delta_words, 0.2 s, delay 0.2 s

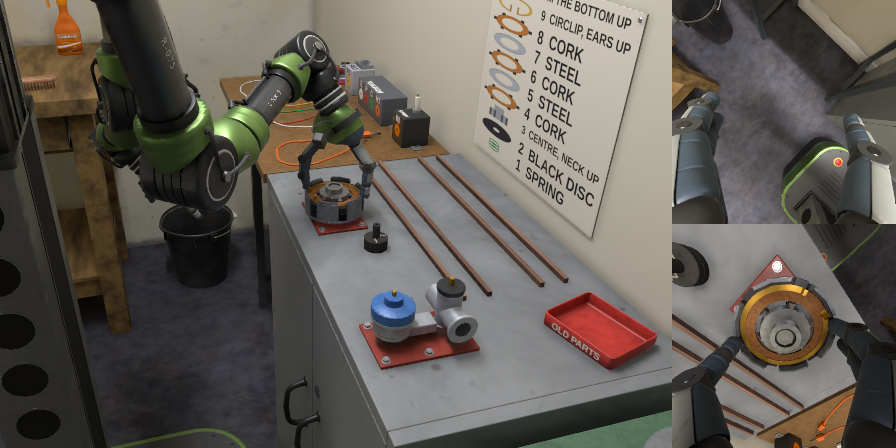R 10 535 1066, -2 100 0, -94 -2 35, 98, tips 0 -55 146, 12 54 146, -12 66 146. L -383 762 1396, 22 88 42, 83 5 -56, 126, tips 0 75 145, 12 -74 147, -12 -74 147. Base. Camera 1500, 1 50 86, 100 -2 0

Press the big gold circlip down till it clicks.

R right 0 tipaway 0 close 23t500515499i500481500m500500500 L right 0
